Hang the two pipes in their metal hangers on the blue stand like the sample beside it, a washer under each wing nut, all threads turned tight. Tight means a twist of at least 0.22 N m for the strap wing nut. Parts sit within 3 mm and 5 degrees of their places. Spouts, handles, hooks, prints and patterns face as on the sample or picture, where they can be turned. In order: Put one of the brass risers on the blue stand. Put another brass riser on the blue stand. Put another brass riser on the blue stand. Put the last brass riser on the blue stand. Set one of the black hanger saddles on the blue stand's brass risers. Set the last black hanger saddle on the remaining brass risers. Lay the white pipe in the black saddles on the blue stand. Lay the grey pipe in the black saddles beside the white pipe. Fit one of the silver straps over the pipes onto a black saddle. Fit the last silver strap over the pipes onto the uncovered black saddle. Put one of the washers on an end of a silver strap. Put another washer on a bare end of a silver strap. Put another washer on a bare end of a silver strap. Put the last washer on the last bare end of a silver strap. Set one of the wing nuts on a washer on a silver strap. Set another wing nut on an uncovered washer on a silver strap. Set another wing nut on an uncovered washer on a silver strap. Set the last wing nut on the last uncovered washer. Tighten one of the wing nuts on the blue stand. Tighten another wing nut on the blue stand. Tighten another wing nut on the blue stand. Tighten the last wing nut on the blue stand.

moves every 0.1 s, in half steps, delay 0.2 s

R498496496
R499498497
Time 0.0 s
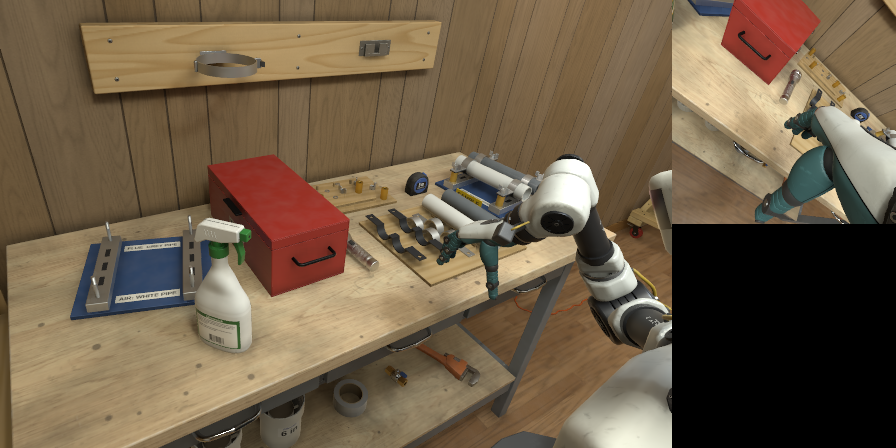C532 R569622414500600500440500580096t515488623i521606624m504606625r487607622l472604602e639628402

R502498501500502500500
R507502504498504499500
R512506508497508498500
R516510513496510500500
R522512517494514498500
R529516521494518498500
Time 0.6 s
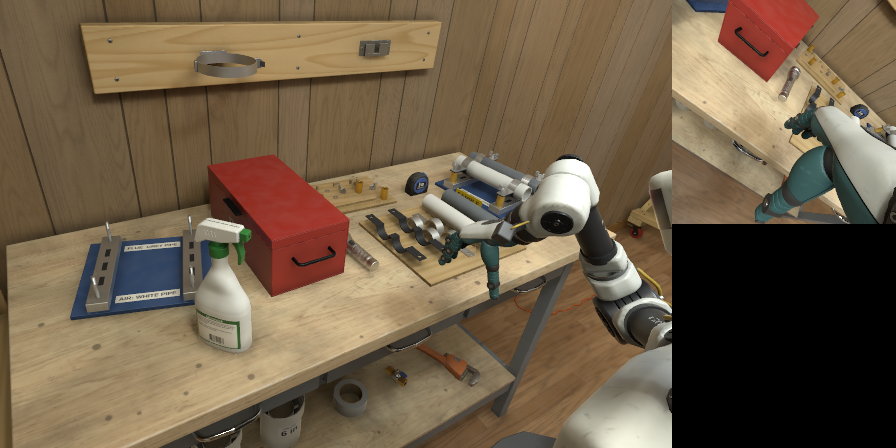C532 R570623415500600499442501581096t515488623i521606624m504606625r487607622l472604602e642627401

R534518524494520498500
R539518528492522497500
R543516533492526497500
R545514534494528498500
R548512536495528497500
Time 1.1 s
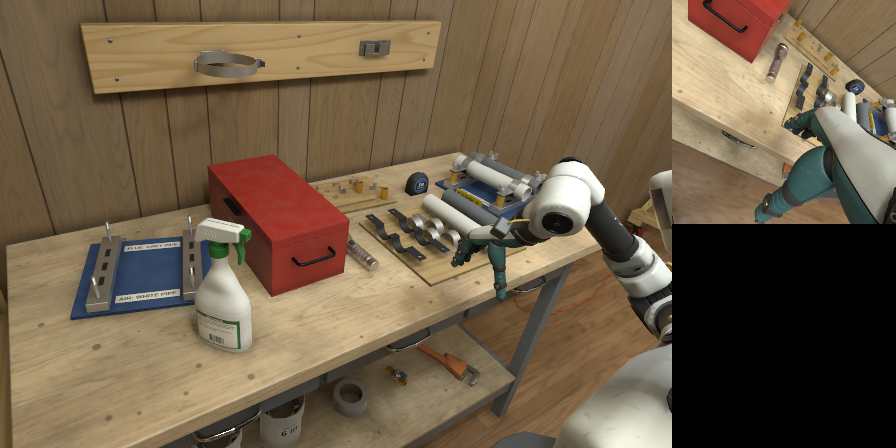C532 R578628420501600493455507589096t515488623i521606624m504606625r487607622l472604602e655620398

R549510534495528497500
R550506537498530496500
R547502538499530497500
R543496540501528498500
R539490539504526498500e520388477
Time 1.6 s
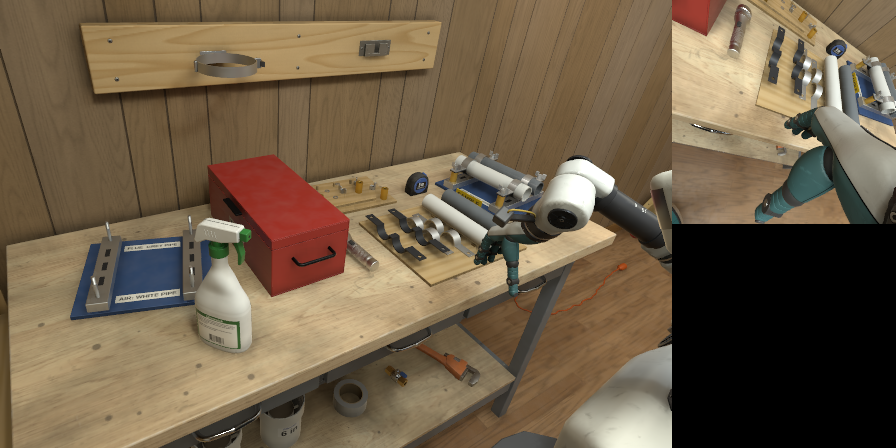C532 R590632429501599488477512597096t515488623i521606624m504606625r487607622l472604602e669602392

R534486539504526498500e506394483
R527484539506524499500e494404487
R520482539507522497500e489400491
R515480536508520498500e477414492
R507478533508516498500
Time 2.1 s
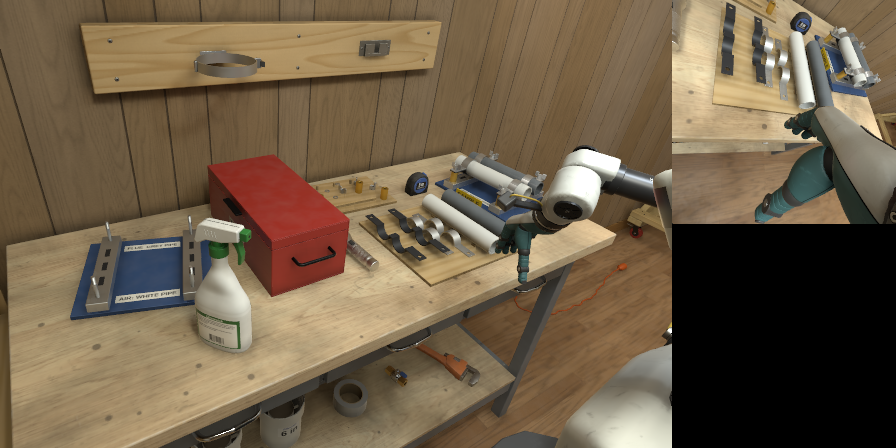C532 R600630439500599490500510599096t515488623i521606624m504606625r487607622l472604602e674576388

R504476531510514499500
R499480528507512500500
R496482524507510500500
R495484518507508500500
R494486513
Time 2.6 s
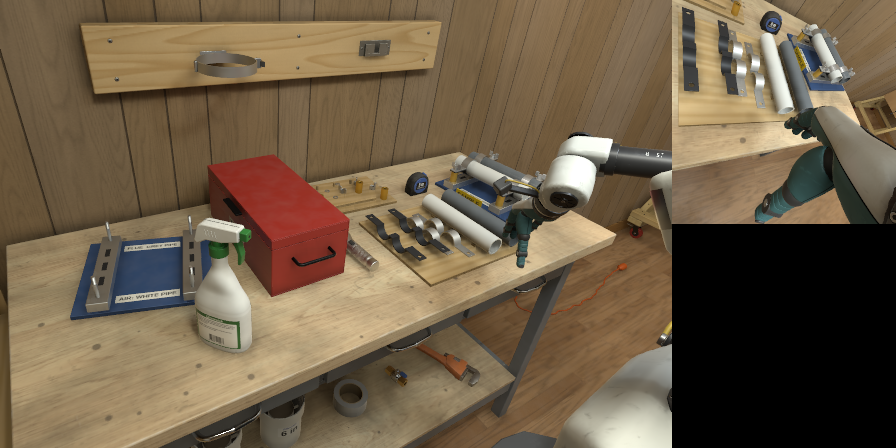C532 R603626447500600496513504599096t515488623i521606624m504606625r487607622l472604602e667556386

R495490508504502500500
R495492504
R497494501
R498496499500502500500
hold
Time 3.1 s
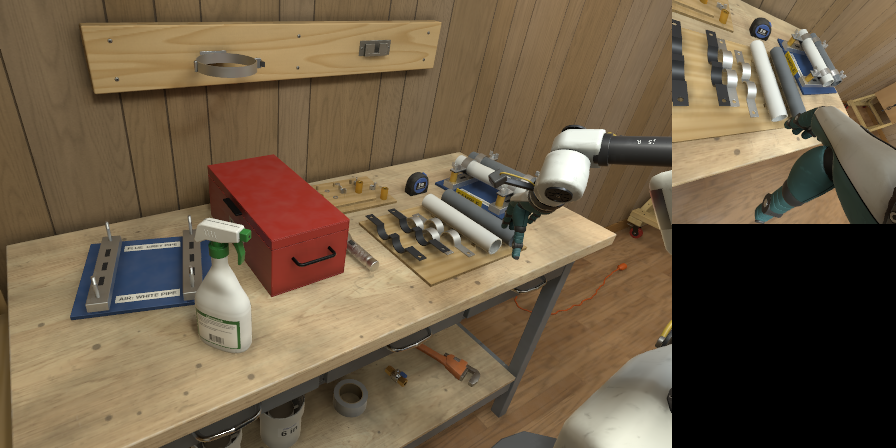C532 R602624451500600500517500599096t515488623i521606624m504606625r487607622l472604602e662549386

hold
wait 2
R498496496
R496494495
hold
hold
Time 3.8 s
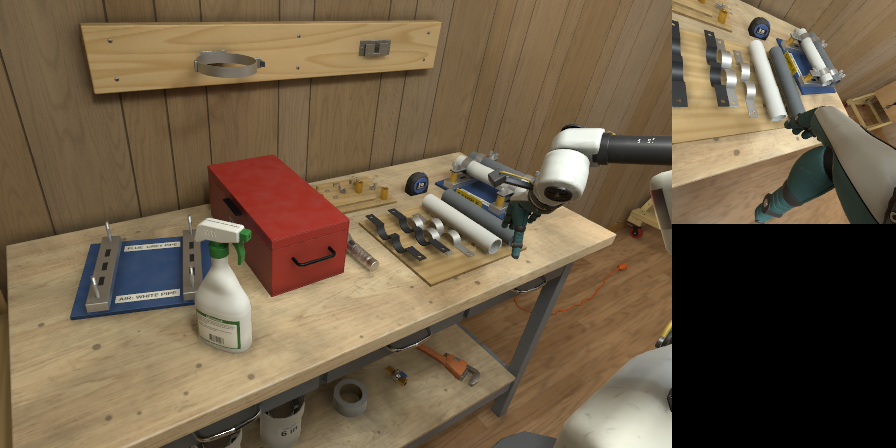C532 R602624451500600500518500598096t515488623i521606624m504606625r487607622l472604602e661548386

hold
R505482508
R511470519500498500500
R527466543
R540474564500496500500
R556484591500494500500
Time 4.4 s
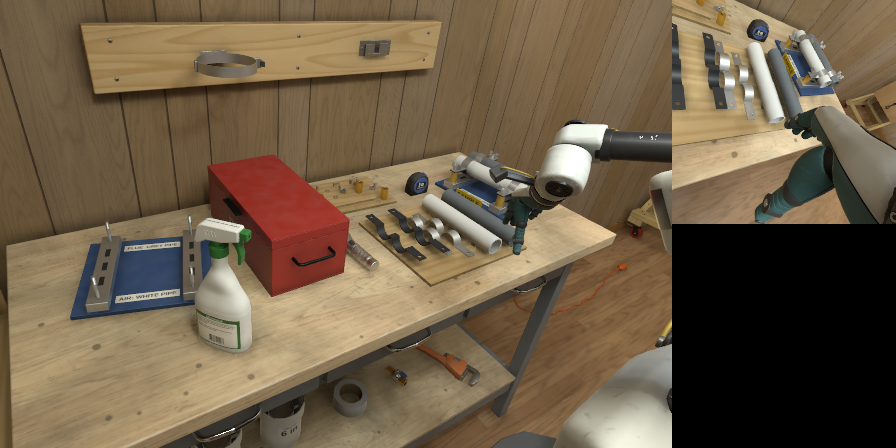C532 R603621453500600500517500598096t515488623i521606624m504606625r487607622l472604602e662548386

R565490606500492500500
R570498617500494500500
R570502617503494499500
R567506610503494499500
R561508597503494499500
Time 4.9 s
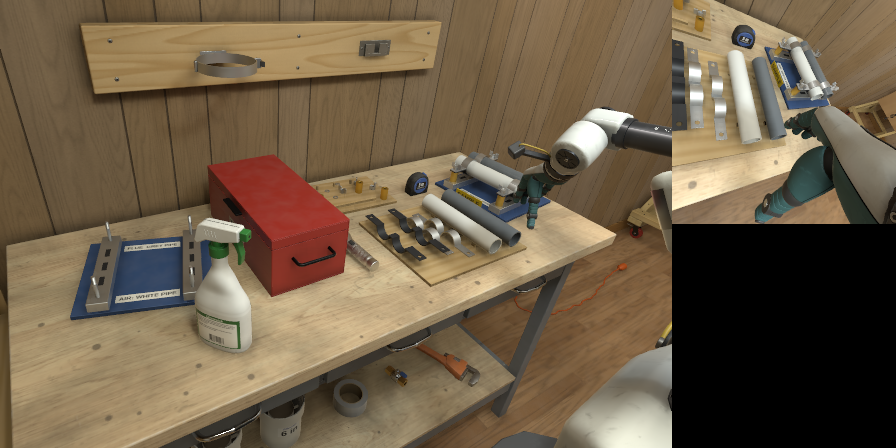C532 R617618474499600499513501599096t515488623i521606624m504606625r487607622l472604602e663555389

R547504575503496499500
R531502551
R514498526503498499500
hold
hold
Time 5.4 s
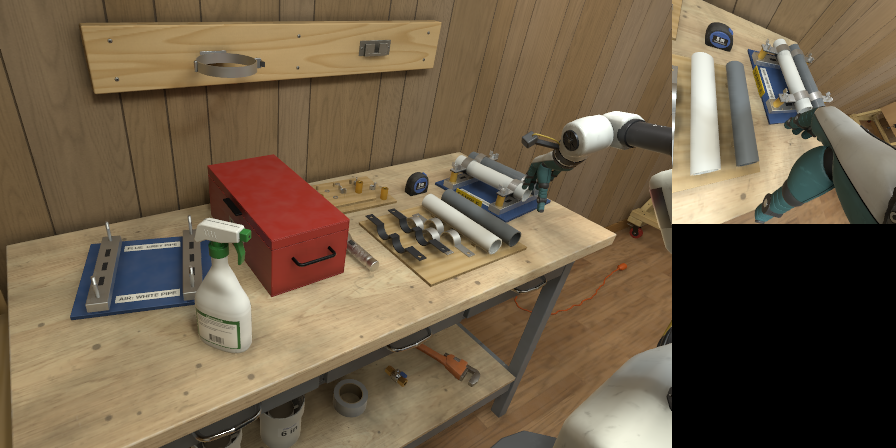C532 R630620496500600499509501600096t515488623i521606624m504606625r487607622l472604602e654557398

hold
hold
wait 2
R500498493
hold
hold
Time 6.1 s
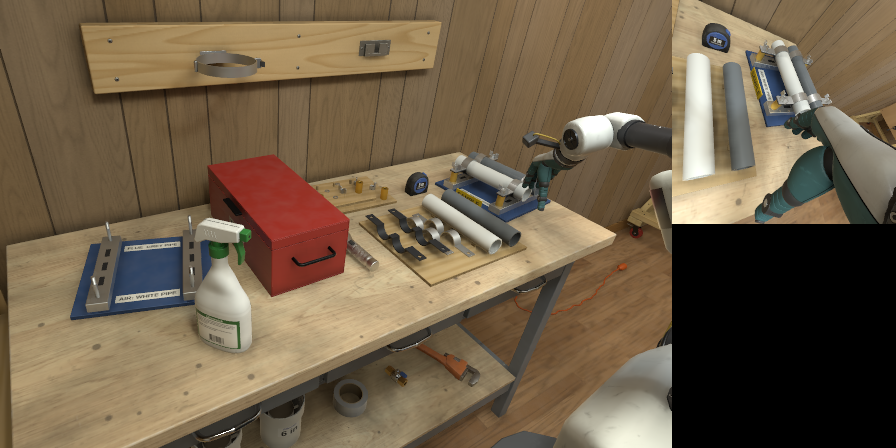C532 R631621498500600500508500600096t515488623i521606624m504606625r487607622l472604602e653557398

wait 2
Rr500499500
Ri501500500m501500500r500480501l501492504
Ri502500500m502500500r501448487l503463506
Ri502500500r502438457l507439486
Rr502460448l506448460
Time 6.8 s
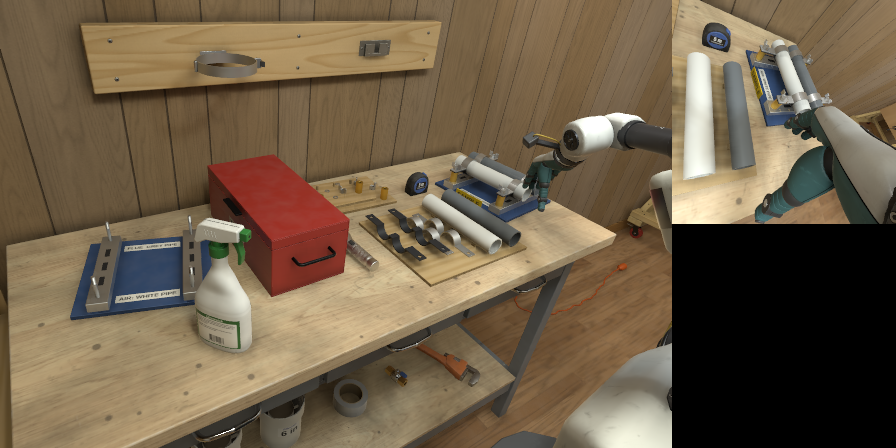C532 R631621497500600500508500600096t515488623i521606624m504606625r487601622l472602603e654557398

Rr502488462l504475456
Rr501499488l500497472
Rr500500498l500500492
Rr500500497l500501496
B500498503
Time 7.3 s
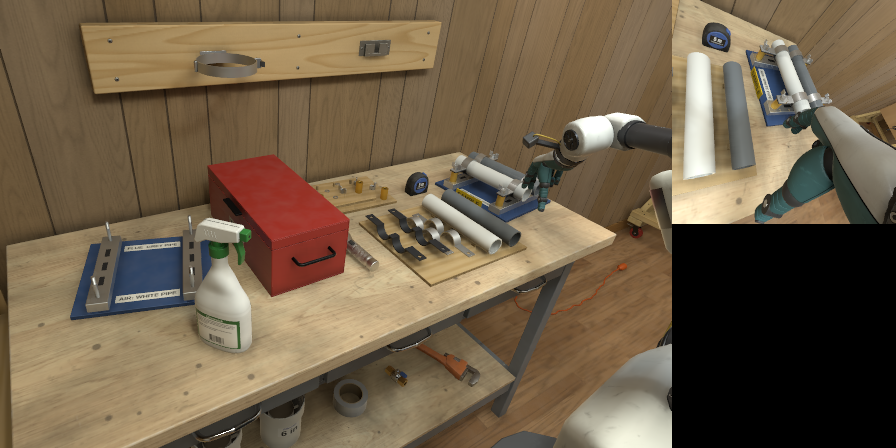C532 R631621497500600500508500600096t515488623i523606624m506606625r490540569l479538564e654557398

Rr500500498 B499494509
Rr500500499 B498488516
B498483523
B498479530
B498475536
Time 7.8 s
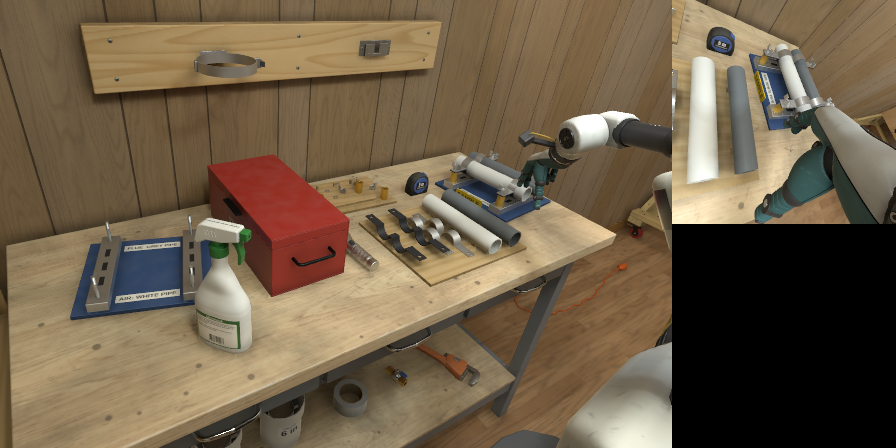C532 R628620499500600500506500600096t515488623i523606624m506606625r490540566l478539560e653557401

B497471541
B497467546
B496463552
B497461556
B497458560
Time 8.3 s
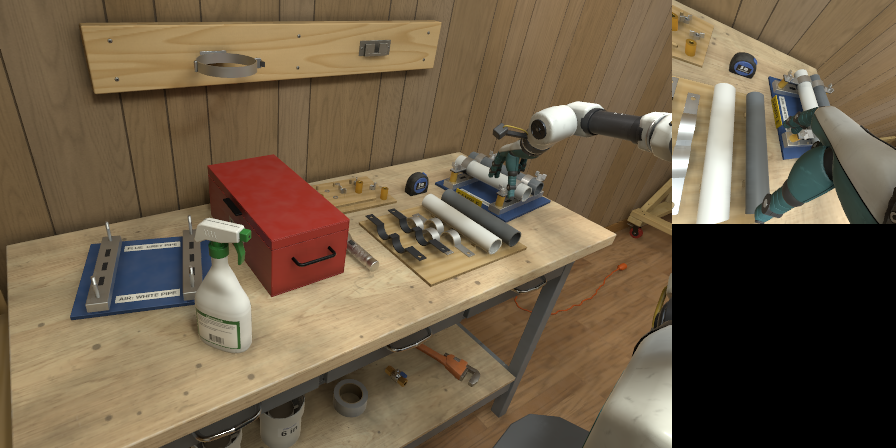C532 R612621512500600500492500600096t515488623i523606624m506606625r490540566l478539560e651557418

B497456562
B496453565
B496452567
B496451569
B497451570
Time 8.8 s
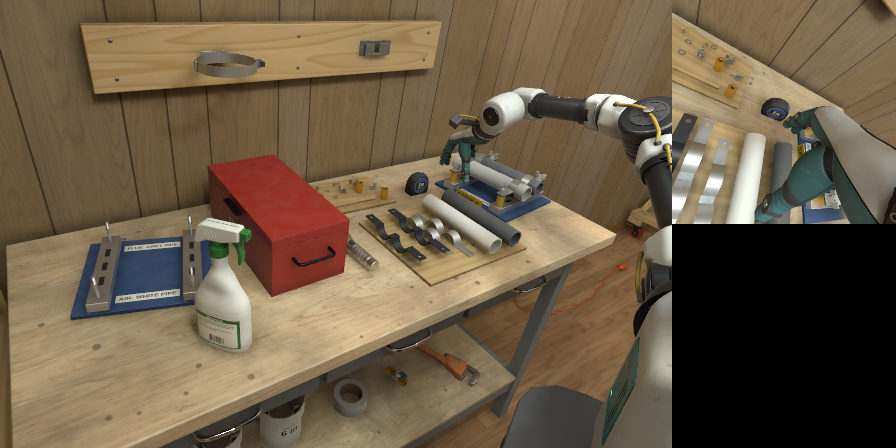C532 R584621527500600500471500596096t515488623i523606624m506606625r490540566l478539560e642557444

B497451570
B496452567
B496453566
B497455564
B497457562
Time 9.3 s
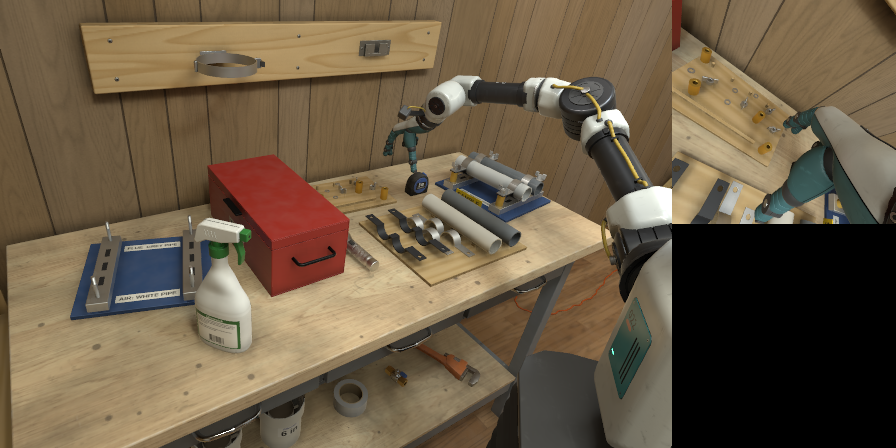C532 R548621536500600500447500585096t515488623i523606624m506606625r490540566l478539560e625557470

B496459558
B496462553
B497465549
B498469544
B498473538
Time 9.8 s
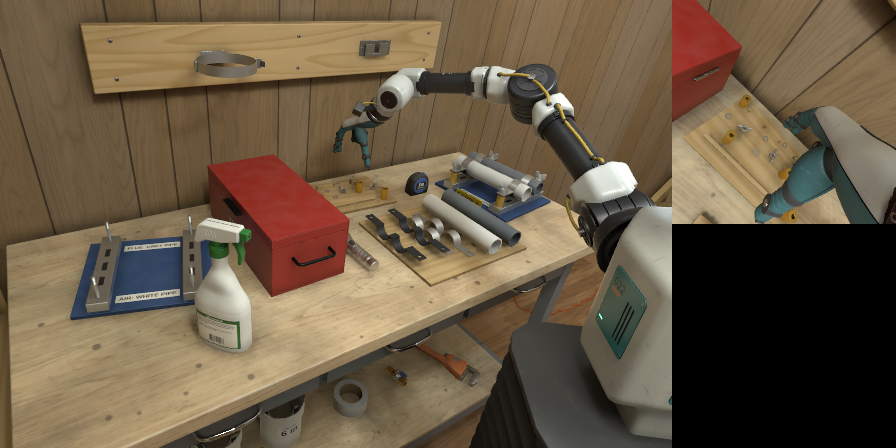C532 R516621537500600500430500572096t515488623i523606624m506606625r490540566l478539560e605557489

B497478532
B497482527
B498486520
B499491512
B500496506
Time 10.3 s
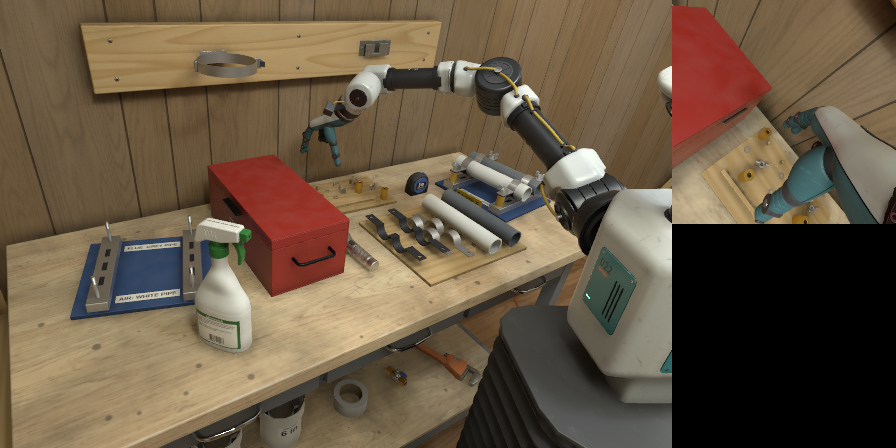C532 R496621533500600500421500561096t515488623i523606624m506606625r490540566l478539560e591557498

hold
hold
hold
hold
hold
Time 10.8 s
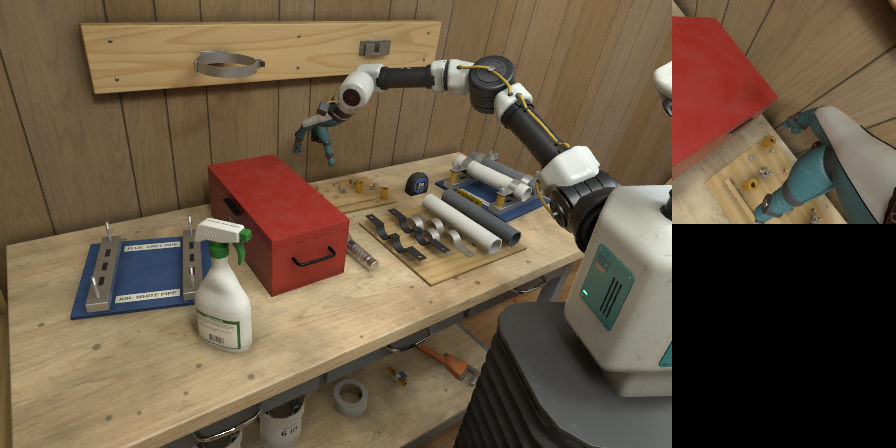C532 R492621532500600500420500560096t515488623i523606624m506606625r490540566l478539560e589557499

hold
hold
hold
R515506503500502500500t500509501i500488501m500491500
R528518508500504500500t500512501i500485501m500488500
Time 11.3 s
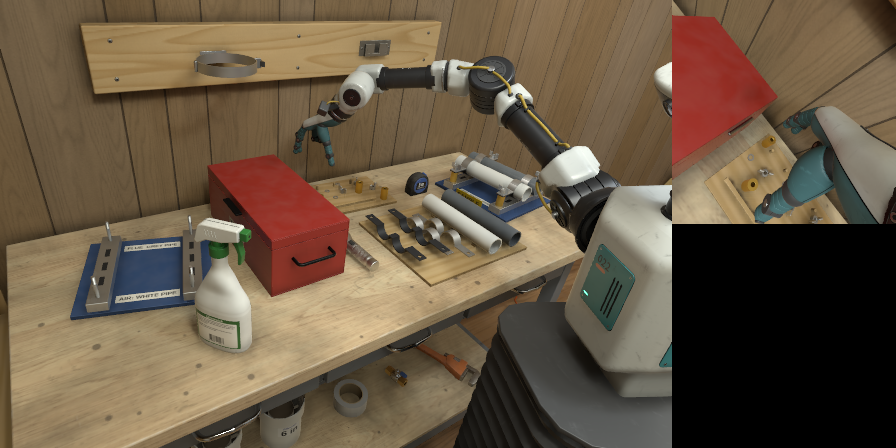C532 R492621533500600500420500560096t515488623i523606624m506606625r490540566l478539560e589557499

R530530510t500514501i501487500m500488500
R522528507t500512500i501489500m500488500
R512518503500502500500t500512500i500488500m500488500
R506504499t500512500i500488500m500488500
Rt500511500i500489500m500488500
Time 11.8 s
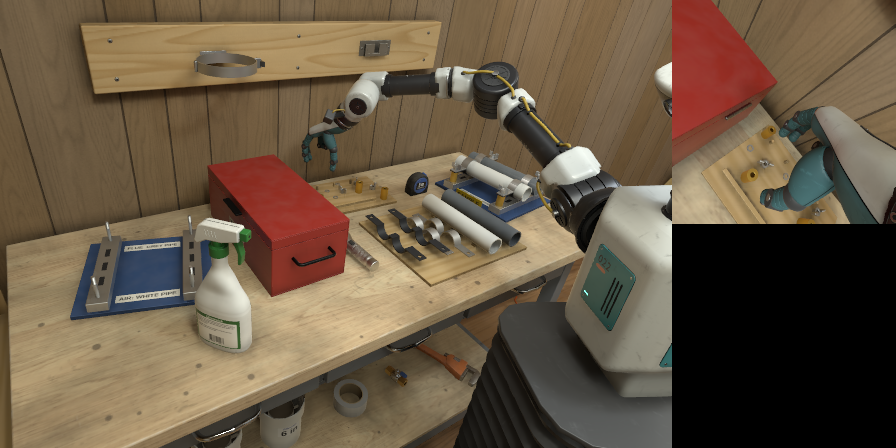C532 R497627535500600500421500561067t515505624i524586625m506589625r490540566l478539560e592561502

Rt500510500i500495500m500489500
Rt500502500i500496500m501495500
Rt500502500m501497500
Rt500501500
R504496498t501512498i499494499m500494498r500500498l501500498
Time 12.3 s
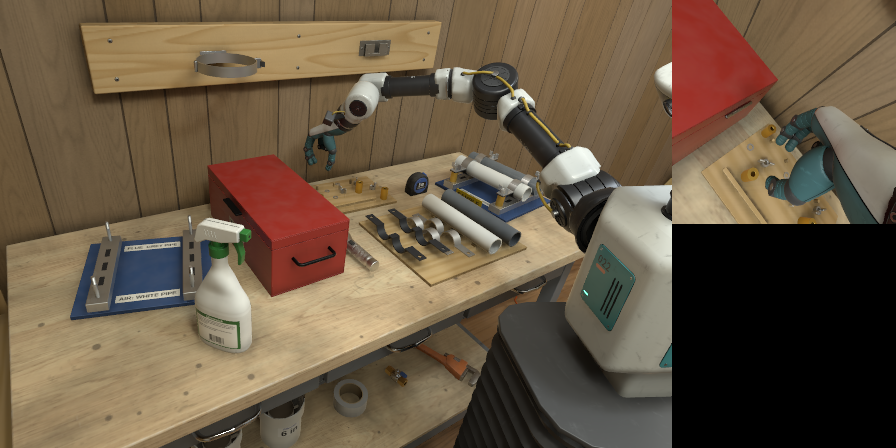C532 R497627535500600500421500562040t515518625i524573625m506574625r490540566l478539560e592561503

Rt500504499i500498499m500497499r500500499l501500500
Rt500499500i500501500m500501500r500500501
R504496498t499496501r500500501
hold
hold
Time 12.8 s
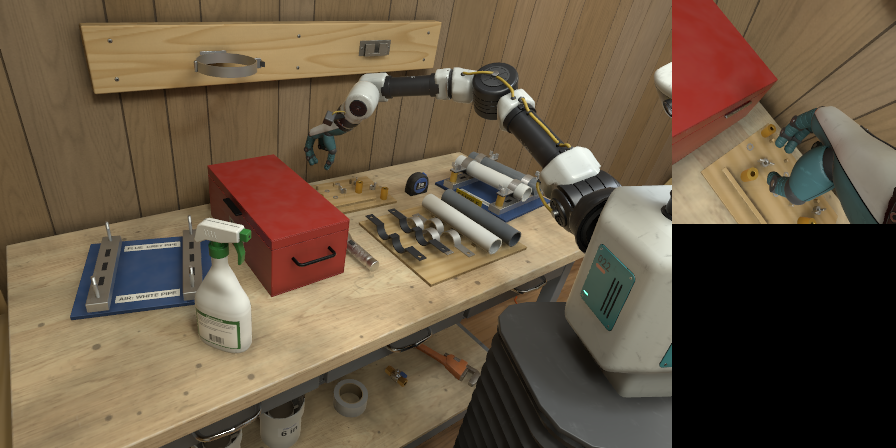C532 R497627535500600500421500562033t515523624i524571625m507571625r490540566l479539559e593561503

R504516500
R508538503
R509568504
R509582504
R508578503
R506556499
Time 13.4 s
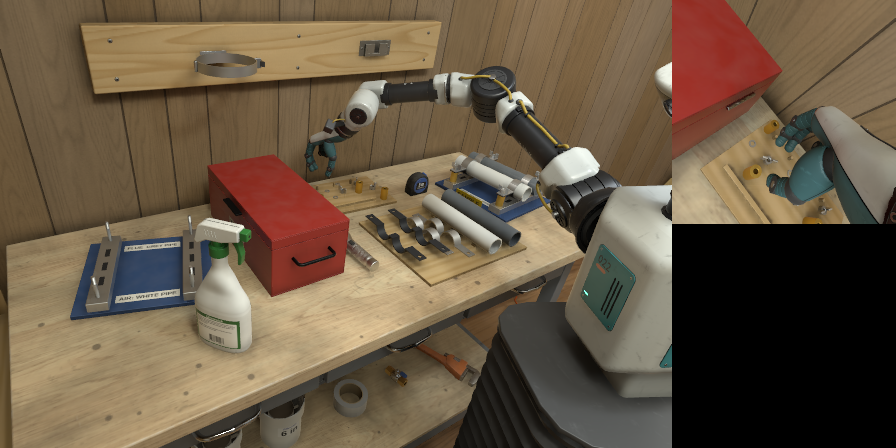C532 R498634536500600500421500562036t515521624i524572625m507572625r490540566l479539560e592564503

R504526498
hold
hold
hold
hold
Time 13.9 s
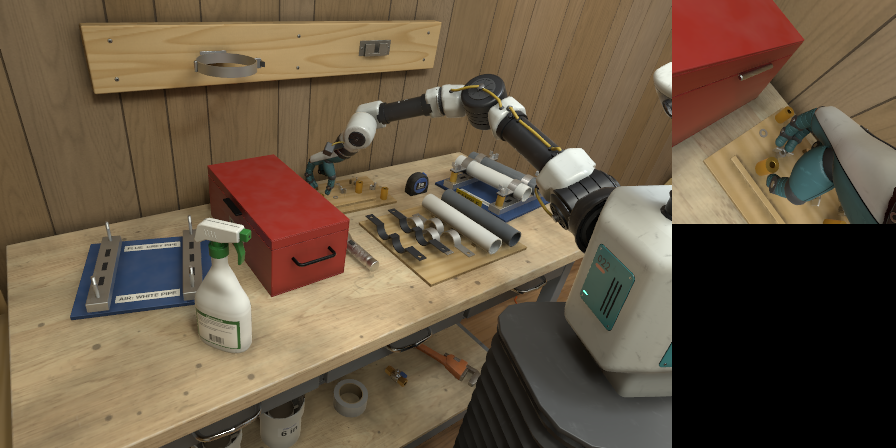C532 R498647536500600500421500562036t515521624i524572625m507572625r490540566l479539560e589568504

R511494509
R518494524
R523494531
R522498528
R515498517
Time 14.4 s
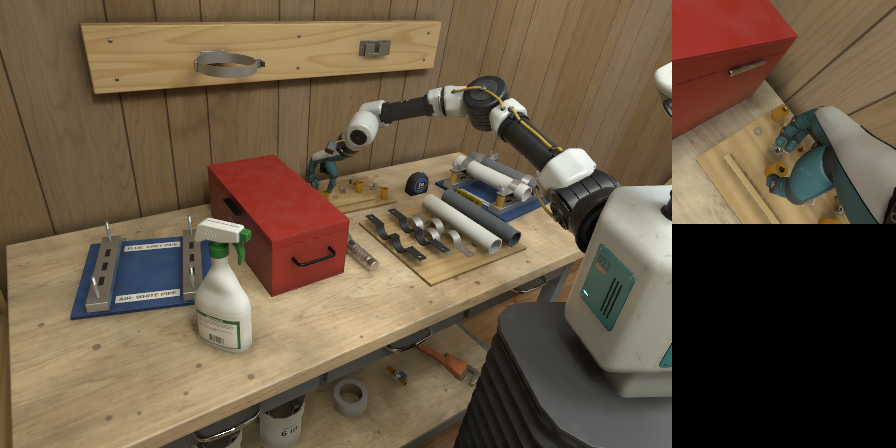C532 R500647539500600500421500562036t515521624i524572625m507572625r490540566l479539560e591569505

hold
hold
hold
hold
hold
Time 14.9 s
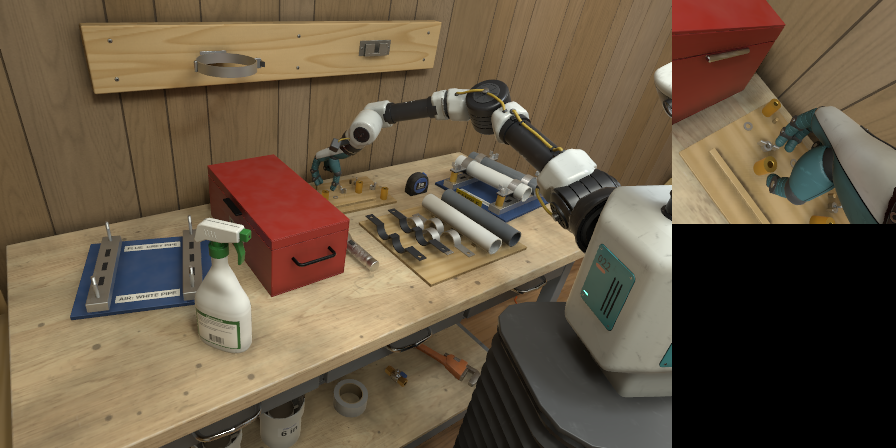C532 R502647543500600500421500562036t515521624i524572625m507572625r490540566l479539560e593571506

R503496495
hold
hold
R505494496
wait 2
R505514496
R505532496
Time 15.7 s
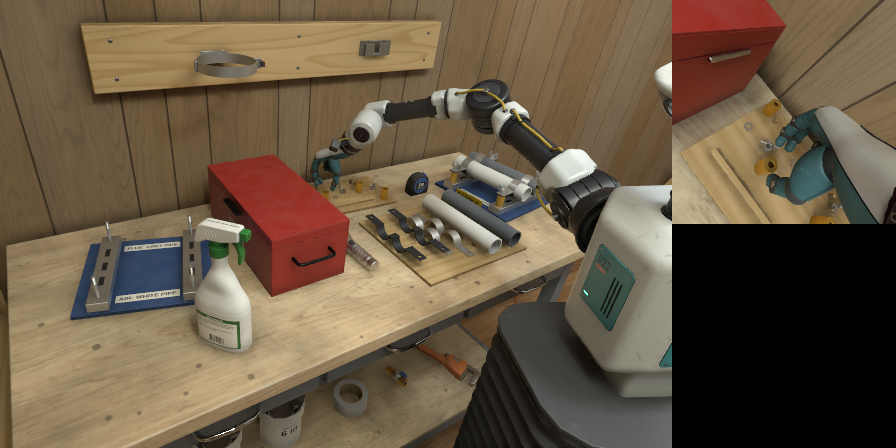C532 R502647543500600500421500562036t515521624i524572625m507572625r490540566l479539560e593571506

R504540498
R504532498
R504516498
R505504496
hold
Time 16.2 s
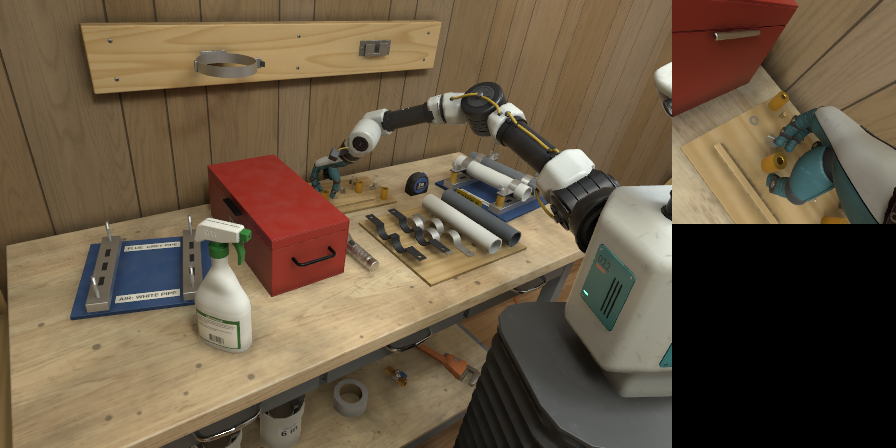C532 R502654543500600500421500562036t515521624i524572625m507572625r490540566l479539560e591573505

R505494496499500502500t500506500i500496500m500496500
hold
Rt500505500i500496500m500496500
R503496495t500505500i500496500m500496500
Rt500504500i500496500m500496500
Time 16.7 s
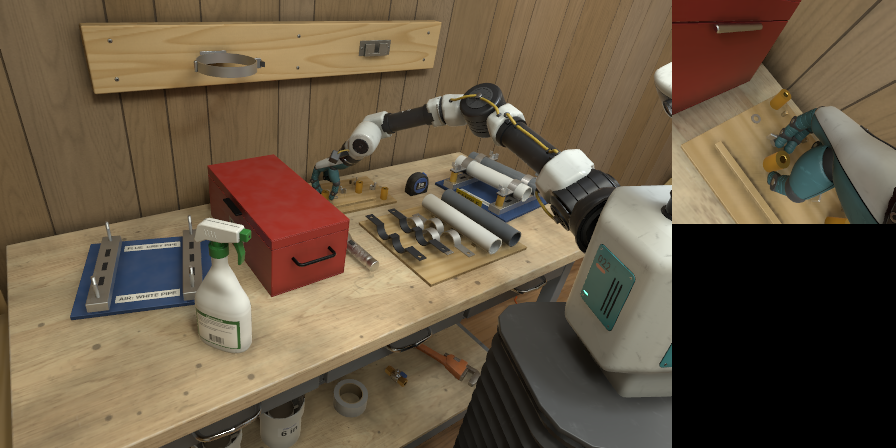C532 R502655543500600500421500562028t515526624i524569625m507569625r490540566l479539560e591573506

Rt500504500i500496500m500496500
Rt500499500i500495500m500496500
Ri500495500m500496500
Ri500501500m500496500
Rt500499500i500502500m500496500
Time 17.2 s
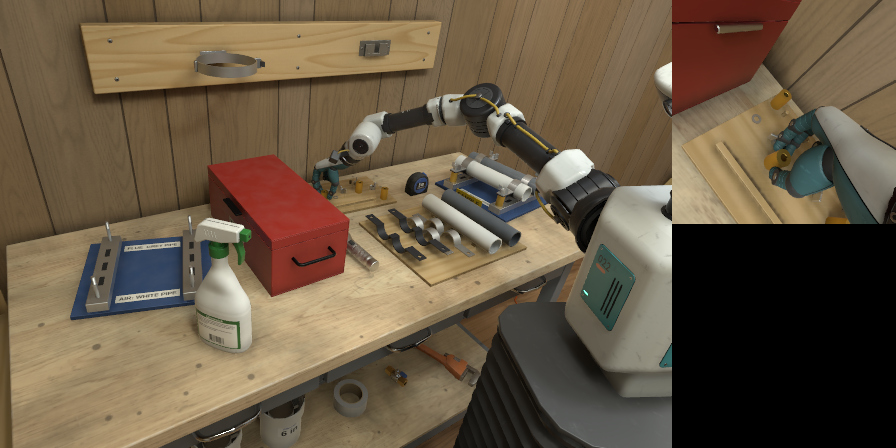C532 R502655543500600499421500562018t515530625i524563625m507564625r490540566l479539560e591573506

Rm500496500
Rt500502500i500499500m499500500
Rt501509498i499496499m499498499r500500499l500500499
Rt501512497i499494498m500497498r500500497l500500497
hold
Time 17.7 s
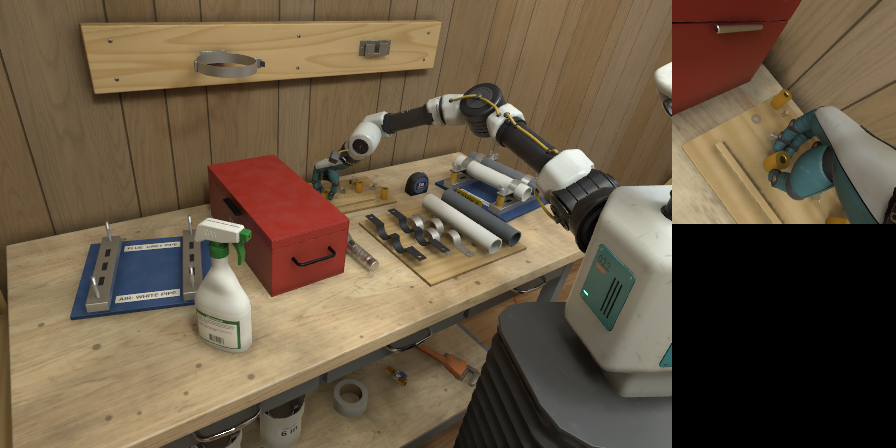C532 R502655543500600500421500562018t515528625i524563626m506559625r490540566l479539560e591573506

Rt501510497i499495498m500495498r500500497l501500497
Rt501512496i499494498r500500497
Rt501513496i499493498m499494497r500500497l500500498
Rt501513496i499492498m499493497r500500497l500500498
Rt501513496r500500497l500500498
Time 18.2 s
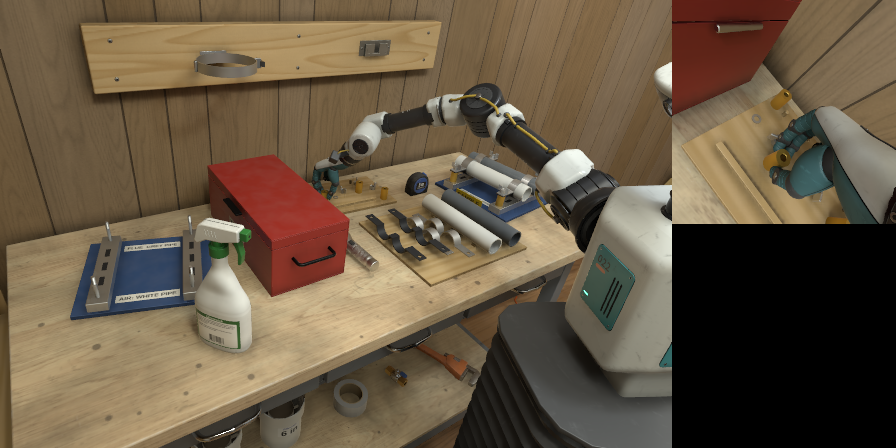C532 R502655543500600499421500562013t515532624i523562625m506559625r490540562l479539556e591573506

R505484496t501514496l500501498
R505464496t501515495r500501498l500501498
R505434489i499491497
R504404476t501516495l500501499
R505384458500498500500t501517495m500493497r499501499l500501499
